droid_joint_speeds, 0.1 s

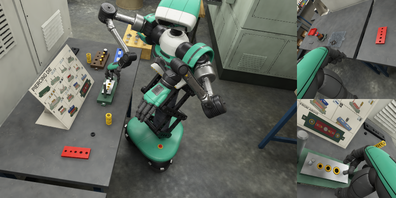R joints 118 35 -118 130 -102 100 -28, 376 -148 955, 0 -1 -100, 49 -87 1, 47, tips 15 12 126, 22 84 127, 5 63 118, -10 41 66, -21 39 59. L joints 71 59 -23 104 65 -105 25, 499 339 1189, 0 0 -100, -100 0 0, 96, tips 15 12 123, 21 -106 124, 4 -106 125, -13 -107 122, -28 -104 102. Torso joints 270. Base. Camera 930 758 1849, -50 -50 -70, -78 62 11

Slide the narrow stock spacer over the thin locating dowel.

[0.00, 0.00, 0.00, 0.00, 0.00, 0.00, 0.00, 0.28, 0.004, -0.034, -0.010, -0.017, 0.024, -0.011, 0.001, 0.001, -0.083, 0.000, 0.000, 0.000, 0.000, 0.000, 0.000, 0.00, 0.00, 0.00, 0.00, 0.00, 0.00, 0.00, 0.00, 0.000, 0.000, 0.000, 0.000, 0.000, 0.000, 0.000, 0.000, 0.000, 0.000, 0.000, 0.000, 0.000, 0.000, 0.000, 0.000, 0.000, 0.000, 0.00]
